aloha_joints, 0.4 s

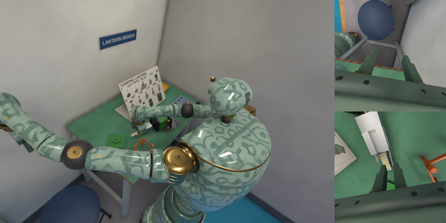R joints 68 -13 -76 64 88 -125 -149, 473 94 73, 16 -15 -98, -98 10 -17, 15. L joints 96 55 -66 35 116 -128 -52, 521 613 255, 0 0 -100, 97 25 0, 54. Torso joints 326. Base. Camera -72 533 923, 47 -57 -67, -63 -75 20
[1.674, 0.958, -1.143, 0.613, 2.031, -2.240, -0.901, 0.49, 1.194, -0.232, -1.319, 1.124, 1.533, -2.189, -2.593, 0.14, 0.326, 0.000, 0.000, 0.000]

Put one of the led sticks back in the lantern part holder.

[1.674, 0.958, -1.144, 0.614, 2.031, -2.240, -0.900, 0.49, 1.156, -0.210, -1.342, 1.129, 1.463, -2.121, -2.648, 0.14, 0.326, 0.000, 0.000, 0.000]
